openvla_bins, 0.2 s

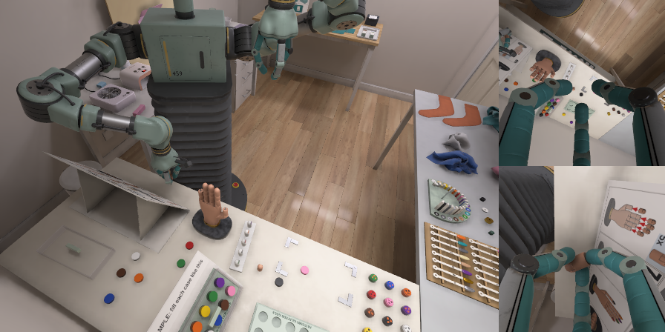R -297 44 923, -7 64 77, -74 48 -47, 16, tips 0 -18 147, 12 7 146, -13 8 146. L 61 -255 657, -6 68 73, 76 -45 47, 27, tips 0 22 147, 19 -11 147, -19 -11 146. Base. Camera 844, 6 -68 -73

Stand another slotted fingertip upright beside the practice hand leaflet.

132 150 152 131 109 107 2 128 128 128 128 128 128 128 128 128 128 128 128 128 128 128 50 128 128 128 128 128 128 128 128 128 128 128 128
